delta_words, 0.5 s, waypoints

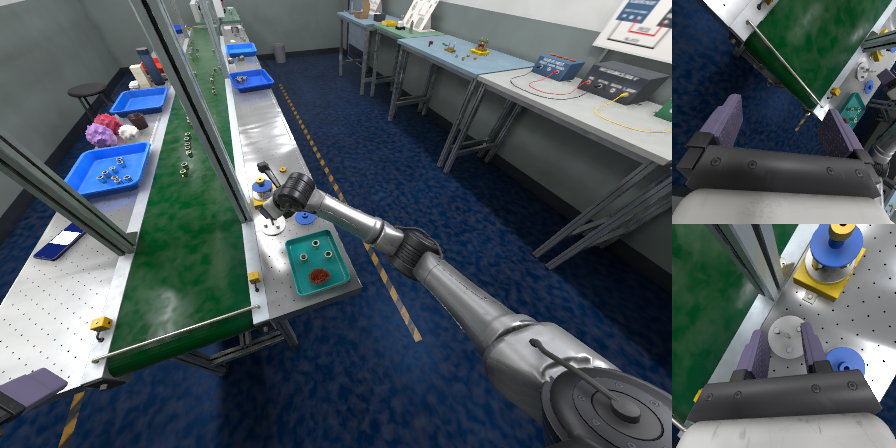R -199 491 475, -60 71 38, 54 0 84, 40. L -396 363 -11, -16 81 56, 58 -38 72, 94. Base. Head -38 50. Camera 592, 0 77 64, 100 0 0

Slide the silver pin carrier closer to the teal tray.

R left 15 down 47 away 10 close 12 B500500500 E500500
